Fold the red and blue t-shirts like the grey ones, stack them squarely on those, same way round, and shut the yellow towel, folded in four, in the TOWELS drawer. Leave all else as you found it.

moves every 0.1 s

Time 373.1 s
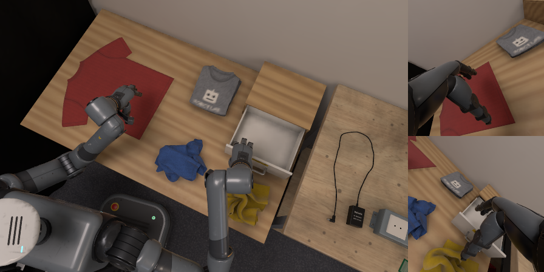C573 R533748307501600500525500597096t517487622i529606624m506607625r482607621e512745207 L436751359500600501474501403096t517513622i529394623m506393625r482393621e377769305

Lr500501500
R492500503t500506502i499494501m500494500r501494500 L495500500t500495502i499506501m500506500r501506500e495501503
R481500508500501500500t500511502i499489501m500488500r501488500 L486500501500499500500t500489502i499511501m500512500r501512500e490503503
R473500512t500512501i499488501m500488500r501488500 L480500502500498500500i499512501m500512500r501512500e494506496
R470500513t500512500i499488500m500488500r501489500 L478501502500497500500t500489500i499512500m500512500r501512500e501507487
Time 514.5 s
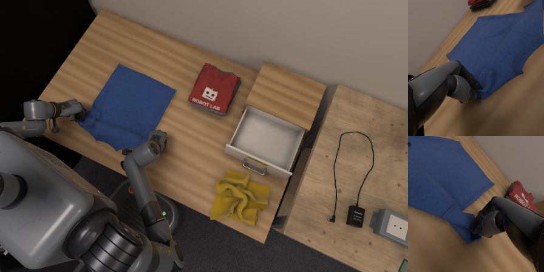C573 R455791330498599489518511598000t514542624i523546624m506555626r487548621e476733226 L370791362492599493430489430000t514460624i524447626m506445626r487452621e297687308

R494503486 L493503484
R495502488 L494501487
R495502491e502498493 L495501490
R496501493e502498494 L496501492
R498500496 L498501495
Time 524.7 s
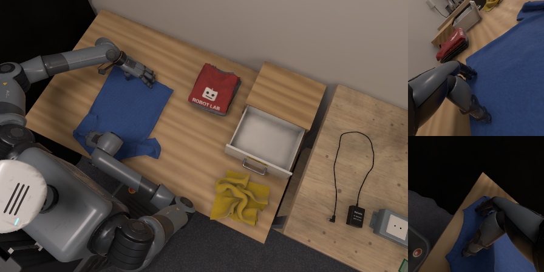C573 R395795329499600501411499546095t516491623i529603624m506602625r482602621e484760262 L431794411502600500403502526096t517511622i529396624m506395625r482395621e343716369

Ri500499501 L505501511m500501500
L504501509
L504501507
L502501505
Rm500500501
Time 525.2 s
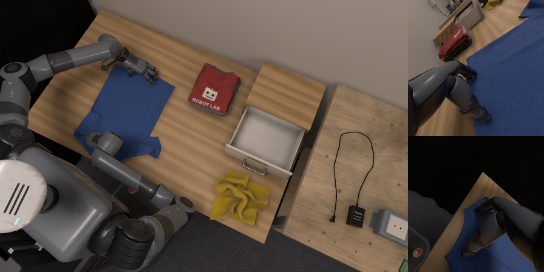C573 R395795329499600500411499546096t517491623i529602625m506603624r482602621e484760262 L433794416502600500403502526096t517512622i529396624m506395625r482395621e347718370

Rt500501500
Rm500499501 Lt500499499
R500499500
R501492501 Lt500498500m500499500
R501485502 L500502500t500498501
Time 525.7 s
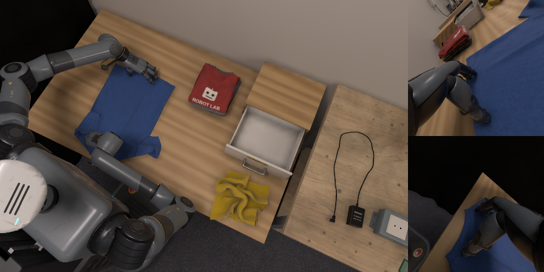C573 R395794329499600500411499546094t517492623i529602625m506602625r482602621e484759262 L433794416502600500403502526096t517510621i529396624m506395624r482395621e347718370

R501481502 Lt500500501
R502481502
R508486502499501499500 L502502503
R515491502499503500500 L503502506
R522494502500504500500 L504502508
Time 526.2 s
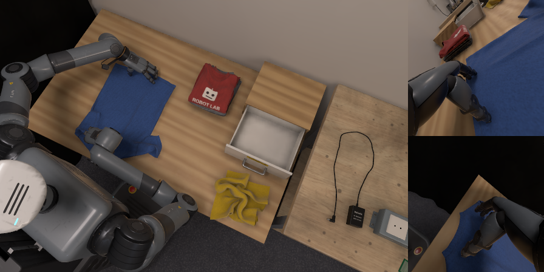C573 R397786330499600500412499547094t517492623i529602625m506602625r482602621e486758264 L434794416502600500403502526096t517511622i529396624m506395624r482395621e348718370

R526493503500505500500 L504502510
R530492504500506500500 L505502511m500501500
R533491504499506499500 L506502513e516500504
R534491504499506499500 L506502513t499499500
R534490504500506500500 L506502513t499498500
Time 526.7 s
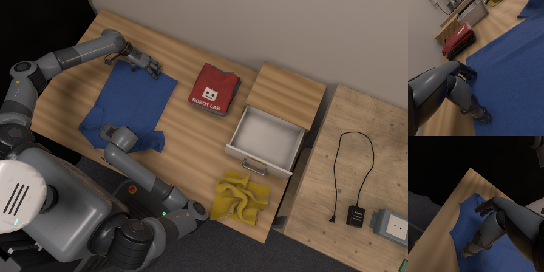C573 R415781332499600500418500557094t517492623i529602625m506602625r482602621e495755257 L436794423502600500403502526096t517511622i529396624m506395624r482395621e355719371

R531491503500506500500 L506502511
R527493503500505499500 L505502510t499498500m500501501
R523494503499504499500 L504502509t499498500
R521495503499504500500 L503501508t500496500
R523495501500505500500e506499488 L502496505
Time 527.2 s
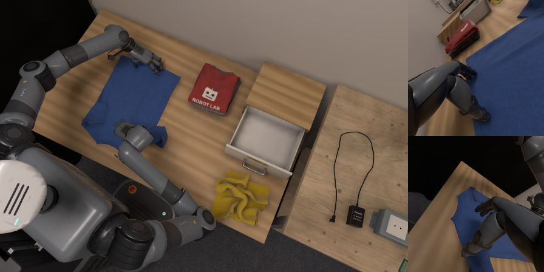C573 R430777333499600500423500564094t517492623i529602625m506602625r482602621e502752251 L439794428502600500403502526096t517508622i529396624m506395625r482395621e362720372

R527496499500507500500 L501490502t500497501
R532496498500508500500 L501483500t500501501
R535495498500509500500 L501480499t500503501m500499500
R536496499500509499500 L502479499t500504500
R536496500500509499500 L505479498500499501500t500503499
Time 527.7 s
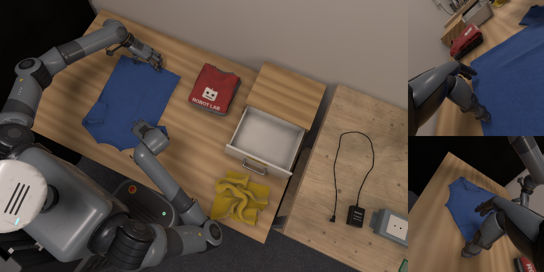C573 R447774333500600500434500575094t517492623i529602625m506602625r482602621e507750241 L439786428502600500403502526096t517509623i529396624m506395625r482395621e359716373

R534497500499508500500 L516480493500497501500e498488503
R532498500500506500500 L528481487500496501500
R527498500500505500500 L537483483500496501500
R521499500500505500500 L540487482500497500500
R515499501500504500500 L538489483500497500500
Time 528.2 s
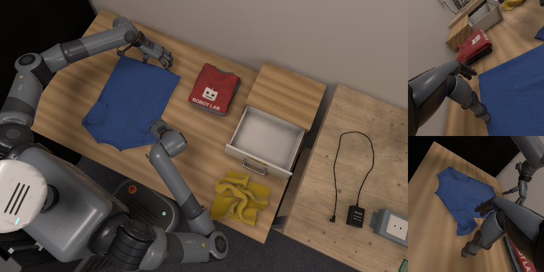C573 R463773333499600500443499582094t517492623i529602625m506602625r482602621e510746234 L455776421500600500402500520096t517511622i529396624m506395625r482395621e363712375

R511500501500503499500 L532492485
L518495492500499500500
R501500500 L506498497
hold
hold
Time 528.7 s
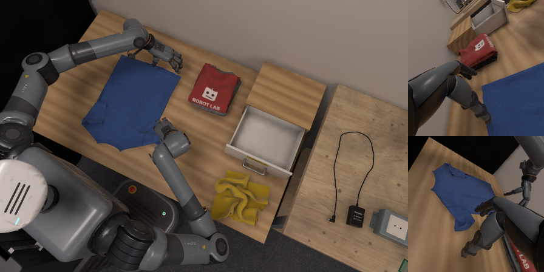C573 R466773333500600500446500584094t517492623i529602625m506602625r482602621e511746233 L464774417500600500402500518096t517511622i529396624m506395625r482395621e368712375

hold
hold
R498503501500497501500t500508501i499494500m500496500r501494500 L502503500501501500500t500493502i499505501m500505500r501506500
R497506502500493501500t500513501i499489500m500490500r501488500 L503506499t500487502i499511501m500510500r501512500
R496509503501490501500t500513500i499489499m500489499r501488500 L505508499500502501500t500488501i499513500m500511499r501513500
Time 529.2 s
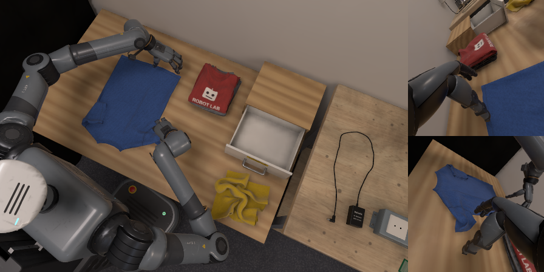C573 R465774334499600500441499581081t517499624i528595625m506598625r483596621e511745234 L465775417500600501402500519088t517505624i528402625m506400625r483401621e369713375

R495511503501488501500t500510500i499490500m500489500r501488500 L505509499500503502500i499510499m500511499r501513500e512500500
R494512503501486501500t500510500i499488500m500488500r501488500 L507510499500503502500i499510500m500512500r501513500
R494513504501485501500t500513500i499488500m500488500r501488500 L507511498500503501500t500501499i499512500m500512501r501512500
R494514504501484501500t500511500i499489500m500488500r501488500 L507512498501503501500t500513497i499512500m500512500r501512500
R493514504501485501500t500509500i499488500m500488500r501488500 L507512499501503501500t500512499i499511500m500512500r501512500
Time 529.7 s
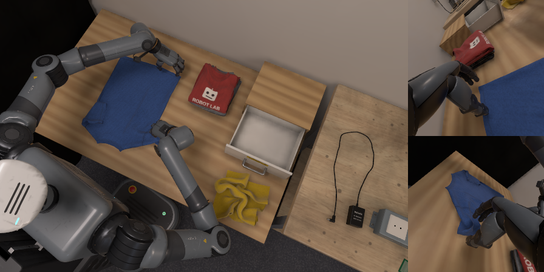C573 R462781336497600501422497562045t517517624i526577625m506579625r485577621e512744239 L468781416497600501403497524064t517500624i526421625m506419625r485421621e376715374

R494512504501486501500t500509500i499490500m500488500r500495500 L507510498500503501500i499510500m500512500r500505500
R495511503501487501500t500504500i499494500m500494500r500495500 L506509498500503501500t500489501i500501500m500499500
R496509502501489501500t500504500i500497500m500496500r500497500 L505507499501503501500t500496501i500502500m500501500r500502500
R496508502500492501500t500502499i500498499 L504507499t500493500i500503500m500504500r500504500
R497509501500496501500t500508498i500495499m500497499 L503508499t500492499m500505500
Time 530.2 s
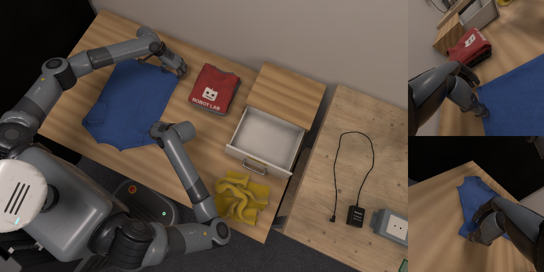C573 R459787338495600502410495544026t517525624i525567625m506568625r486568621e512744245 L471786416495600502404495529057t517502624i526429625m506427625r485429621e382717373

R498511500t499502500i500499500m500499500 L501510500t500492499i500502500m500504500
R499514500500500500500i500501501 L501513500t500491500
R499515501m500501500 L501515499t500489500
R499514501t500499500 L501515499t500487500
R499511500 L501512499t500487500
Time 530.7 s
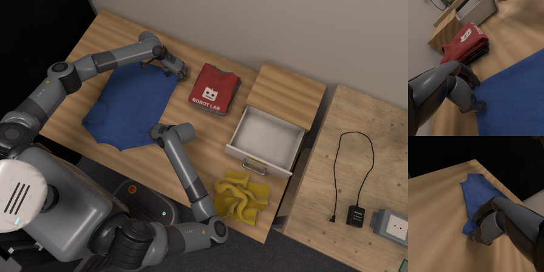C573 R459794338495600502410495543023t517527624i525567625m506567625r486568621e510746245 L472792415495600502404495529040t517488624i526431625m506431625r485431621e386720371

R499506500 L500506500t500492499i499506499m500504499r500504500
Ri500501500 L499504500t501484497i499513497m500507499r501509500
R500504500 Lt501480495i499516496m500509498r501510500
Ri500502500 Lt501488497i499510498m500506499r501508500
Lt500498500i500503500m500503501r501506500
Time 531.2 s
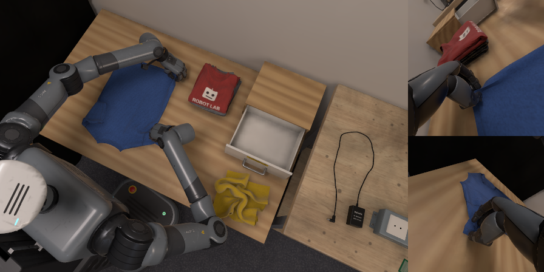C573 R458795338495600502410495543024t517526623i525566625m506567624r486568621e510746245 L472794415496600502404495529006t518465621i524445622m506441622r486440621e386720370

Ri500502500 Lt500503501m500502501r500505500
Rt501501500i500501500m500499500r500499500 Lt500501500i500502500m500502501r500504500
Rt500505500i500497500m500495500r500495500 Lt501491497i499507498m500505500r500504500
L499502501t502482493i499512496m500507498
Ri500497500m500495500r500495500 Lt502482493i499511496r500503500
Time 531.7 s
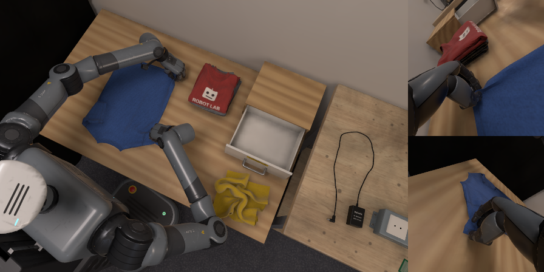C573 R458795338495600502410495543019t516529624i525565624m506563624r486564621e510746245 L472794415496600502404495529000t518464621i524448622m506447622r487448621e386720370

Rt501504500i500496500m500495500r500495500 Lt502482494i499512496m500506499
Rt501504500m500495500r500495500 Lt502481493i499513495m500506499r500503500
Rt500504500i500496500m500495500r500495500 Lt502480493i499514495m500506499r500503500
Rt500504500i500495500m500495500r500495500 Lt502479492i499516494m500507498r500503500
Rt500504500m500495500r500495500
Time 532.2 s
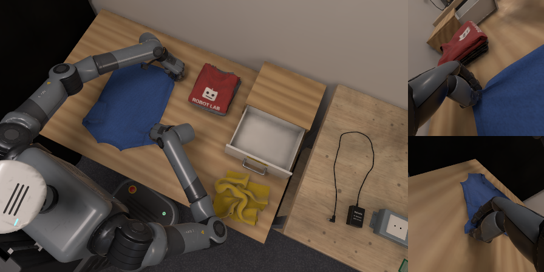C573 R458795338495600502410494542010t517534624i525562625m506557625r487557621e510746245 L472794415496600502404495529000t518464622i524448624m506450623r487451621e386720370

Rt500505500i500495500m500495500r500495500 Lt502477490i499517493m500507497
Rt500505500i500500499m500494500r500495500 Li499517493
Rt500505500i500501500m500494500r500495500 Lt503476490m500507497
Rt500506500m500494499r500495500 Lt503476490i499517492
Rt500507499m500499499 Lt503475490i499517492
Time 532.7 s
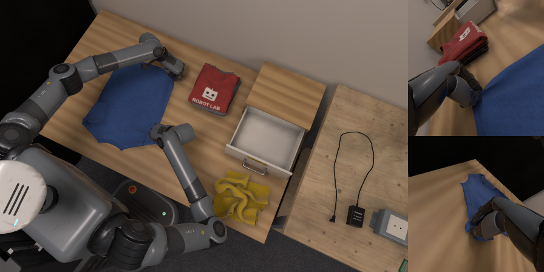C573 R458795338495600502410494542002t516537625i525560624m506552626r487550621e510746245 L472794415496600502404495529000t517464622i524450625m506452623r487453621e386720370

Ri500499500m500496498r500499500 Li499518492
Rt502517494i499492498m500492497 Lm500507497
Rt503527488i499486495m500488495
Rt504531485i499484494m500487494 L499503501
Lt503474489
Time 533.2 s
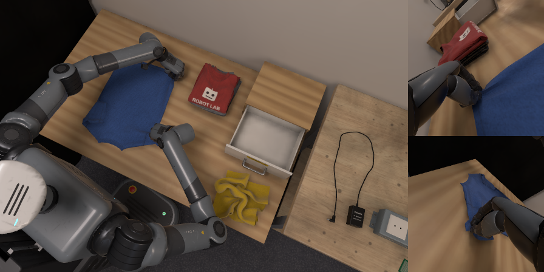C573 R458795338495600503410494542000t517542624i524554623m506552626r487548621e510746245 L472794415496600502404495529000t517464622i524450625m506453623r487453621e386720370

hold
hold
L498503501m500507497
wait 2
L498504501
Li499518492
Lm500507496
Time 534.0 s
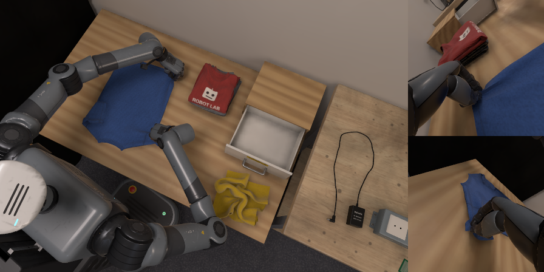C573 R458795338495600503410494542000t517542624i524553623m506552626r487548621e510746245 L472794415496600502404495529000t517464623i524450625m506453624r487453621e386720370

R500500500 L497502502
R498494501498501499500 L496499502499501499500t504472488i499518491m500508496
R495488502499502498500 L495496502499501498500
R493483503499502498500 L495493502499500498500
R491482502499502499500 L495491502499499497500
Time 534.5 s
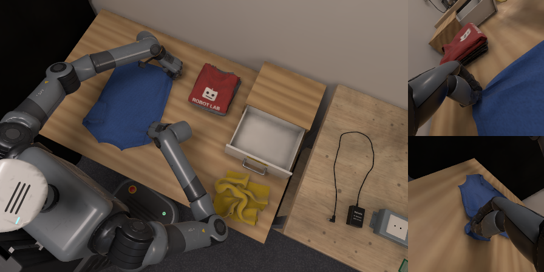C573 R456790339497600501410497544000t517543623i524553623m506553627r487548621e510746247 L470793416498600501405497530000t517464623i524450625m506453624r487453621e383720371

R491483503499503499500 L496492501499500497500
R491483504499503498500 L495493502499500497500
R489483505499503498500 L495493502499500497500e491496503
R487481506499503498500 L494493503499500496500
R485480506498504497500 L494493503498500495500
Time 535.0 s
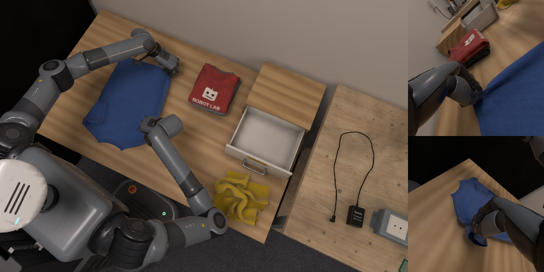C573 R451780341500600499413501549000t517543623i524553623m506553627r487548621e510745252 L467788417504600499405504530000t517464623i524450625m506453624r487453621e378719372

R483479507498505497500 L493493503498500495500
R480478510498505497500 L493493503498500495500
R478478511498505496500 L493494503498500495500
R476479511497506496500e487498530 L493494503498500495500
R475483512497506496500e484498531 L492495504498500494500
